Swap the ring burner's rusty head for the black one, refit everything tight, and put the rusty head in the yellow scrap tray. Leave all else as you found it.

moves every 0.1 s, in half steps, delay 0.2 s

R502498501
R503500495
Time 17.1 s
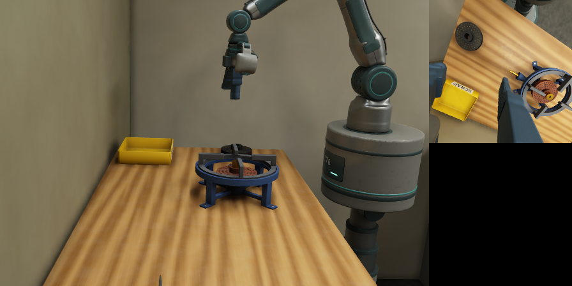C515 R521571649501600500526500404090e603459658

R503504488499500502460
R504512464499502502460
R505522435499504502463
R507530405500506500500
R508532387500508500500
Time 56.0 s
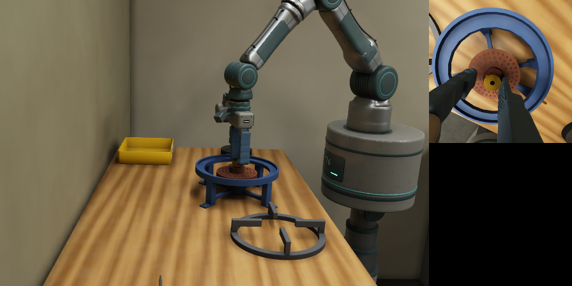C515 R521608589500600500468500595046e583480626

R517500506500590500500
R520498500498604500500
R520496496498608500500
R519498492500610500500
R517498489500612500500
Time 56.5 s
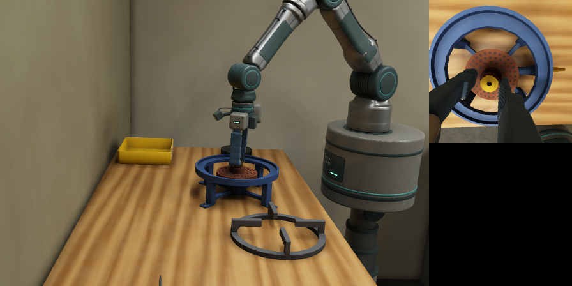C515 R524609590500600500538500593046e584479626

R511498485499612498500
R510496485498610499500
R505498485498610499500
R502498484498610499500
R497498484498610500500
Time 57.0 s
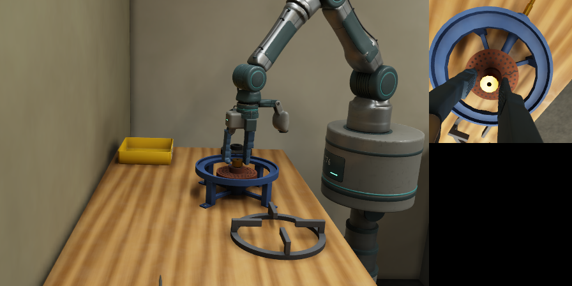C515 R527609586500600500599500516046e586479624

R496496484498610500500
R491496486498610501500
R488496489500610500500
R485498493499610499500
R483498496497610501500
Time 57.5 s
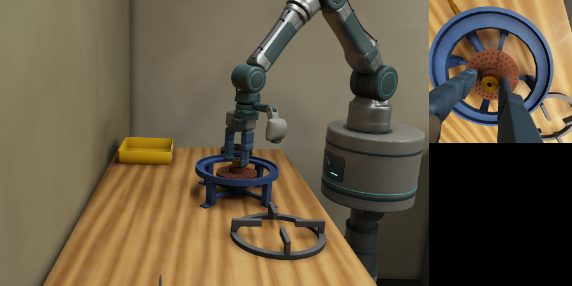C515 R526609582500600500565500424046e585480622

R483496499497610501500
R483496503498610500500
R484498508500610500500
R484498512500610500500
R487496515498608501500
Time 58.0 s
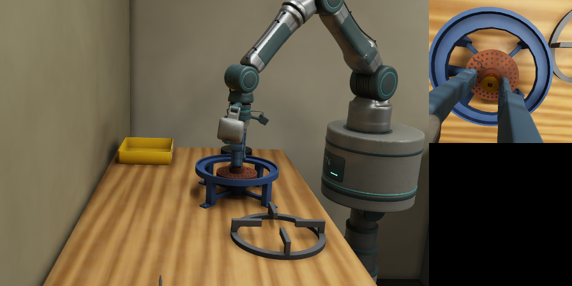C515 R521609581501600500469500405046e582483621

R492496516498602501500
R495496512500576500500
R499498509500546500460
R503498508500520500460
R508496507499506502460
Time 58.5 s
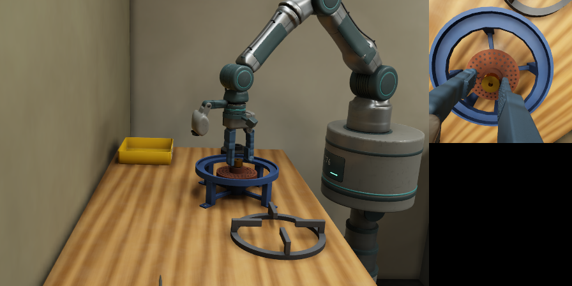C515 R518609583501600500408501461046e581484623

R509496505500500500460
R504496501500500500470
hold
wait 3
R504496501500486500500
R506496500502466501500
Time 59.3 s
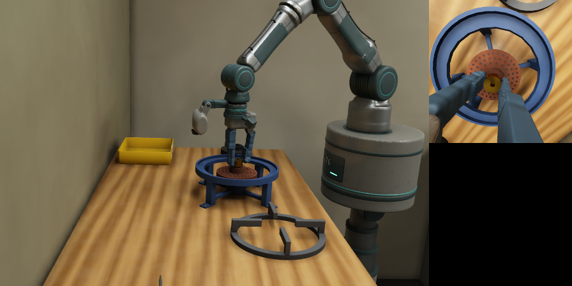C515 R519609584500600500406500467030e581483623

R508496495502436501500
R512496493502408501500
R516496494500394500500
R517496497501390499500
R519496499502388499500
